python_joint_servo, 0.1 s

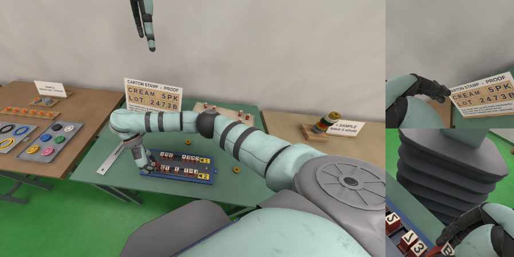R joints 72 10 -66 70 149 -138 -28, 356 15 76, -1 -36 -93, -95 29 -10, 10, tips 13 27 104, 20 48 105, 6 52 106. L joints 143 31 -96 77 -101 93 -134, 462 -72 470, 0 0 -100, -100 0 0, 81, tips 13 10 103, 20 -89 104, 5 -89 105. Torso joints 297. Base. Head -23 47. Camera 104 -31 571, 58 -27 -77, -39 -92 3
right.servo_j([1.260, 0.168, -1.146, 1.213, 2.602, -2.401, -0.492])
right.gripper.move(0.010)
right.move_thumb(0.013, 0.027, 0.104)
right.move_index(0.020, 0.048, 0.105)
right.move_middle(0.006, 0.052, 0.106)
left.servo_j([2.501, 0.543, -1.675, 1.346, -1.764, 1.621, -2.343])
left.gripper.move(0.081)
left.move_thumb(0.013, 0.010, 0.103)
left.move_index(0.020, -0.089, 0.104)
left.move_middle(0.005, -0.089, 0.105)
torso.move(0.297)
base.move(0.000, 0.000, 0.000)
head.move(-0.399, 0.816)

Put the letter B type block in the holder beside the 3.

right.servo_j([1.271, 0.166, -1.182, 1.189, 2.624, -2.392, -0.564])
right.gripper.move(0.000)
right.move_thumb(0.013, 0.037, 0.101)
right.move_index(0.019, 0.043, 0.103)
right.move_middle(0.005, 0.044, 0.103)
left.servo_j([2.502, 0.543, -1.674, 1.347, -1.763, 1.622, -2.343])
left.move_middle(0.005, -0.090, 0.105)
